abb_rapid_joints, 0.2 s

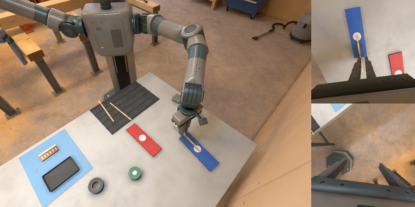R joints -4 119 22 113 -56 93 -149, 420 -458 1088, 0 0 -100, 0 -100 0, 128. L joints 107 32 -119 55 -67 83 50, 770 370 905, 0 0 -100, 54 -84 0, 15. Torso joints 579. Base. Camera 1165 210 1608, -63 5 -77, 8 100 0
T_ROB_R: MoveAbsJ [-3.6,119.3,22.0,113.3,-56.2,92.9,-149.1], vmax, fine, tool0;
T_ROB_R: g_MoveTo 128.0;
T_ROB_L: MoveAbsJ [107.3,32.1,-118.7,54.7,-66.9,83.1,50.3], vmax, fine, tool0;
T_ROB_L: g_MoveTo 15.1;
Set_torso [579.1];
Set_base [0.0,0.0,0.0];

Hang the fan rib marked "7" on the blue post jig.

T_ROB_L: MoveAbsJ [110.3,32.4,-118.7,65.9,-67.2,81.6,60.2], vmax, fine, tool0;
